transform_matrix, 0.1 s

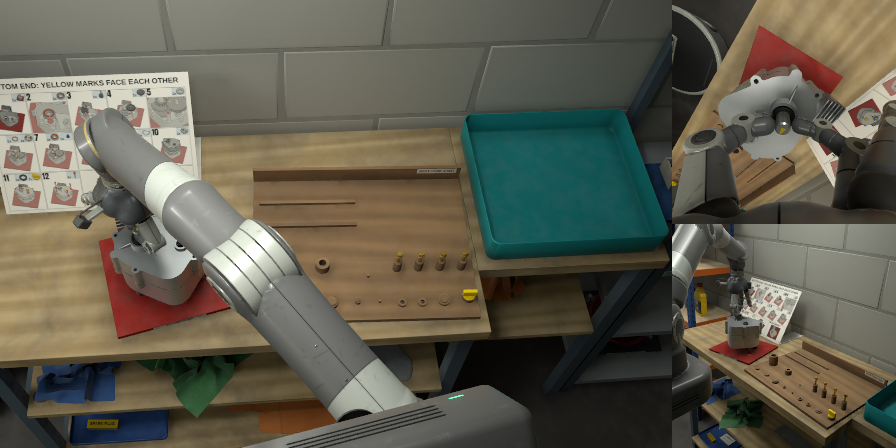R 670 387 189, 0 0 -100, 86 51 0, 20, tips 0 -23 158, 30 124 157, 0 20 160, -30 119 162. Base. Camera -160 240 1441, 52 -15 -84, -21 -98 4
matrix: -0.514 0.858 0.000 0.670 0.858 0.514 -0.005 0.387 -0.004 -0.002 -1.000 0.189; gripper: 0.020; thumb: 0.000 -0.023 0.158; index: 0.030 0.124 0.157; middle: 0.000 0.020 0.160; ring: -0.030 0.119 0.162
base: 0.000 0.000 0.000

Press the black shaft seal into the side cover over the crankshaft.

matrix: -0.514 0.858 0.000 0.670 0.858 0.514 -0.005 0.387 -0.004 -0.002 -1.000 0.188; gripper: 0.016; thumb: 0.000 -0.021 0.157; index: 0.030 0.124 0.158; middle: 0.000 0.018 0.159; ring: -0.030 0.124 0.157
